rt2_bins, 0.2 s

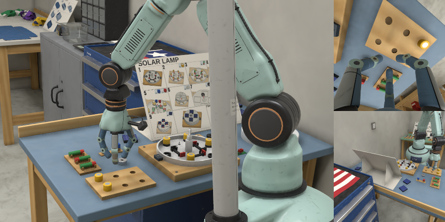R 368 183 70, 0 -1 -100, 11 99 -1, 35, tips 0 -26 147, 22 13 147, -22 13 147. Base. Camera -664 842 655, 73 -60 -34, -62 -78 4

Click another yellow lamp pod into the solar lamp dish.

0 124 155 124 128 128 128 191 128 128 128 128 128 128 128 128 128 128 128 128
